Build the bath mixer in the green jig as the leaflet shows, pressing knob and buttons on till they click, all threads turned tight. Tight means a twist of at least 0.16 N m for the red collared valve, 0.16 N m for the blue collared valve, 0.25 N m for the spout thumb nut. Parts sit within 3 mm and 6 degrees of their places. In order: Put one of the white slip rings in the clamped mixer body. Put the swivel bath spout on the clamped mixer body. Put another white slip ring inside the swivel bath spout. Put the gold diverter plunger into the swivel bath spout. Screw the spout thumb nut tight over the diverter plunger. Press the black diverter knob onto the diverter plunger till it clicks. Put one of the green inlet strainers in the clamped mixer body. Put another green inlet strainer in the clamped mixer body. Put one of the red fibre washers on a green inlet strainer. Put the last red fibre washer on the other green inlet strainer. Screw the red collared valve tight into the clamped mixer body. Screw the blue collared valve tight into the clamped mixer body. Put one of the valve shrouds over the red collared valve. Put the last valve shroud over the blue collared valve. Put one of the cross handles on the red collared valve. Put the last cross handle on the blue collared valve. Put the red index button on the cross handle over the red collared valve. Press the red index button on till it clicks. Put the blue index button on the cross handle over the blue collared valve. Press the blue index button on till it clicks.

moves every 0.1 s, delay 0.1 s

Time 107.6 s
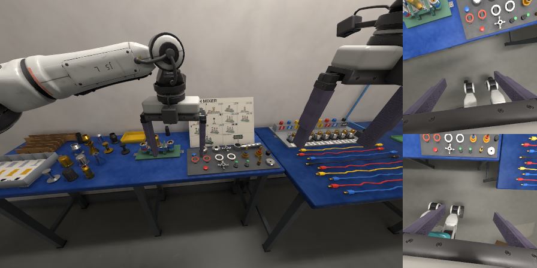C534 R569545304500600500600500499128e614492245 L482571324500600500600500499128e417518291 E501534

hold
R500497500 L500497500
R500490500e500491500 L500490500e500491500
R500483500e500482500 L500483500e500482500
R500480500e500479500 L500480500e500479500
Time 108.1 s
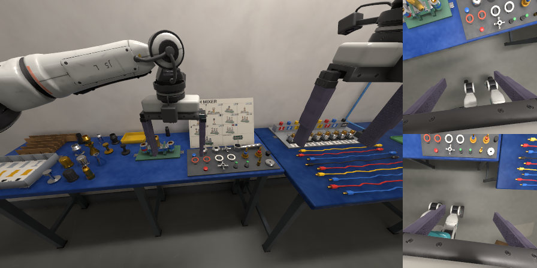C534 R569542304500600500600500499128e614489245 L482568324500600500600500499128e417515290 E501534

R500483499e501481500 L500483500e500482500
R500489500e501487500 L500489500e500488500
hold
hold
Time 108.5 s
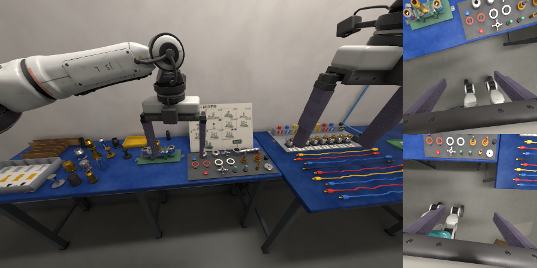C534 R569544307500600500600500499128e615491249 L483570328500600500600500500128e417517294 E501534

hold
hold
hold
B502500506
B505500517
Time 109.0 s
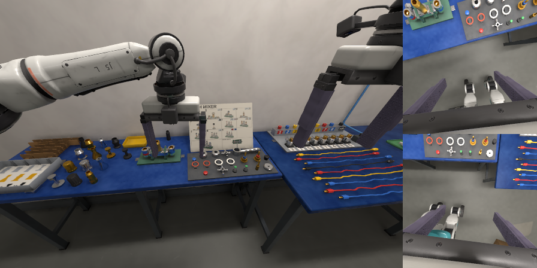C534 R569544308500600500600500500128e615491250 L482570328500600500600500500128e417517294 E501534

B508500531
B512501543
R499500501 B515501553
R498500501 L498500501 B518501562
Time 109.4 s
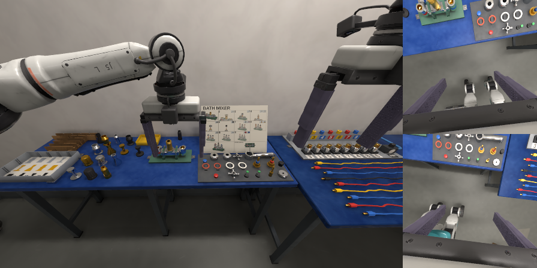C533 R565545312500600500600500503128e612491256 L478571329500600500600500503128e413517293 E501534

B519501568
L499500500 B520501572
B520501574
B520501573
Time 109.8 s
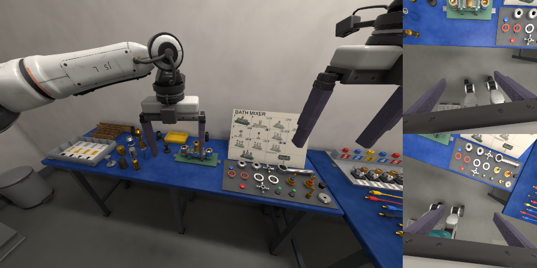C534 R566547312500600500600500504128e614493256 L479573329500600500600500504128e414519292 E501534

B520502570
R500500500 B518502564
B515501556
B513500546
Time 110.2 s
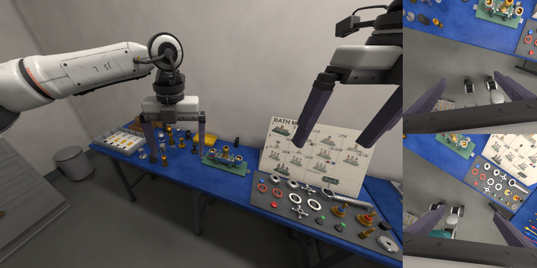C534 R561545311500600500600500503128e609491255 L474571328500600500600500504128e409517292 E501534

B510500535
L502500500 B506500523
R501500499 B503500509
B507500495
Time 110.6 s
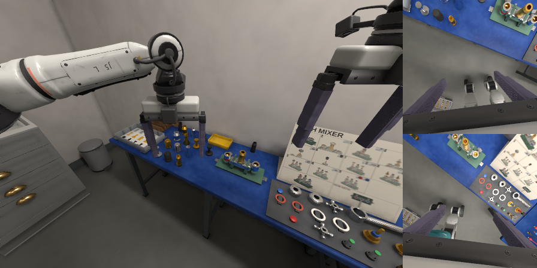C534 R568545305500600500600500499128e614492247 L482571326500600500600500499128e416518292 E501534

R502500499 B520500482
B535499471
R501502504 L501502504 B547498462
B555498455
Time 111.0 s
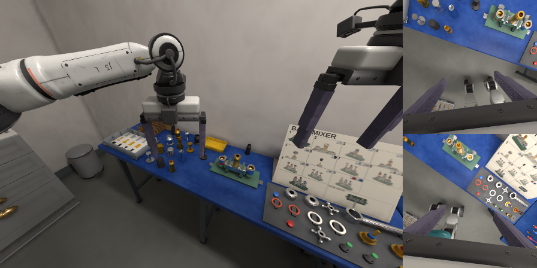C534 R570548309500600500600500496128e614495249 L484574332500600500600500496128e417521301 E501534

B558498452
B555498453
B549498459
B539498467
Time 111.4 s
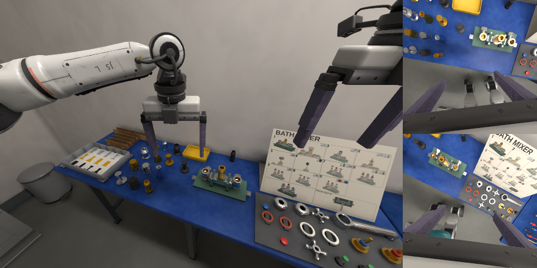C534 R572546309500600500600500496128e615493249 L486572333500600500600500496128e419518301 E501534

B526499478
B510500491
hold
R498498497
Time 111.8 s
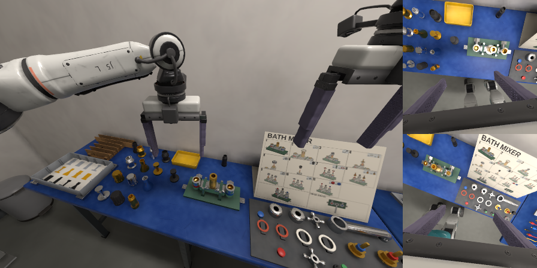C534 R568545306500600500600500500128e614492248 L482571326500600500600500500128e416518292 E501534

hold
hold
hold
R500500500 L499500499
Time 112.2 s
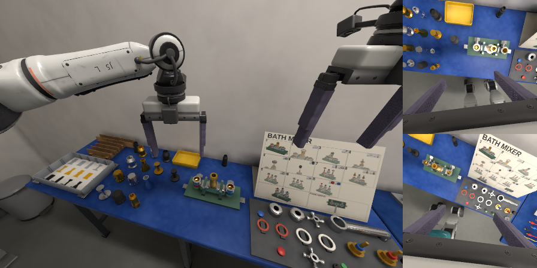C534 R569545307500600500600500500128e615492249 L482572327500600500600500500128e417518293 E501534

hold
hold
hold
E499500
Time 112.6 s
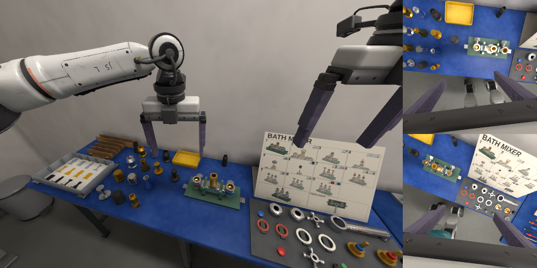C534 R569545307500600500600500500128e615492250 L482572327500600500600500500128e416518293 E501534

E484503
E456509
E424515
E404520
E403520
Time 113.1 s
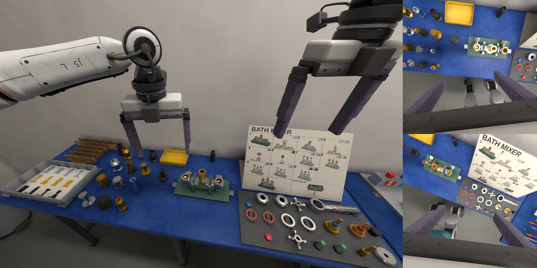C535 R560545314500600500599500511128e612492262 L472571324500600500599500511128e410518284 E489536

E424516
hold
hold
hold
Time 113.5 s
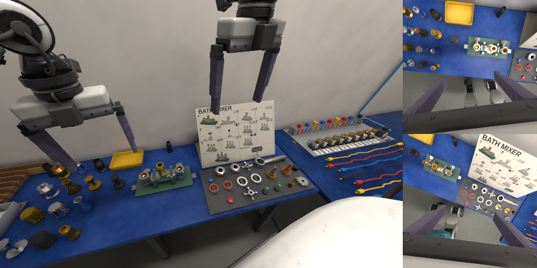C540 R523538332500600500589500546128e590485301 L437565309500600500589500546128e394511249 E471540

hold
hold
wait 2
L494500492
L488500482
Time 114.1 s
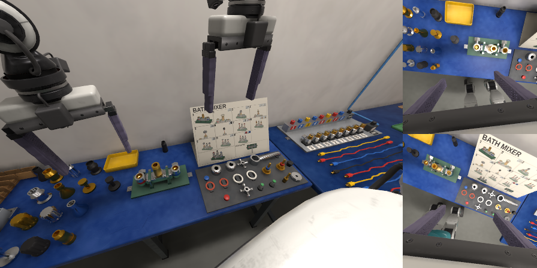C540 R517540327500600500587500549128e585487299 L431567301500600500587500550128e390513238 E470540

L482500473
L478500466
L474500460
L471500456
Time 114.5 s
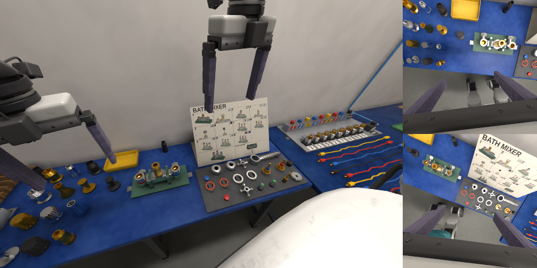C540 R516540327500600500587500549128e585487299 L423567288500600501587500550128e380515224 E470540

L471500455
L471499455e483506451
L471500455e487506450
L471500455
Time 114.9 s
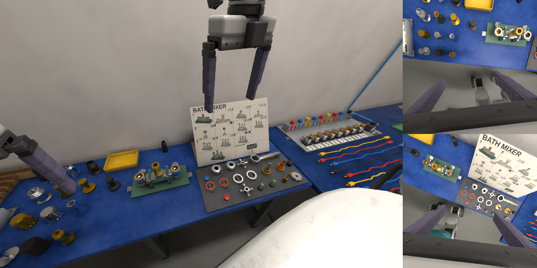C540 R517540327500600500587500549128e585487299 L410567268500600501587500550128e372519202 E470540

L471500456
L471500457
L474500460
L477500464
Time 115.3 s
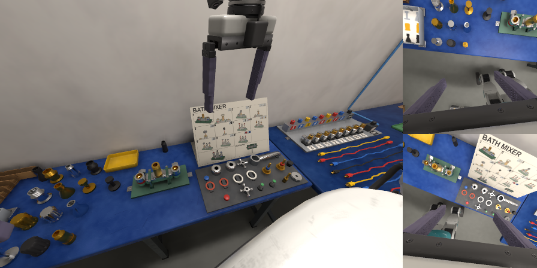C540 R516540327500600500587500549128e585487299 L397567249500600501587499550128e370525180 E470540

L481500470
L484500477
L488500483
L492500488
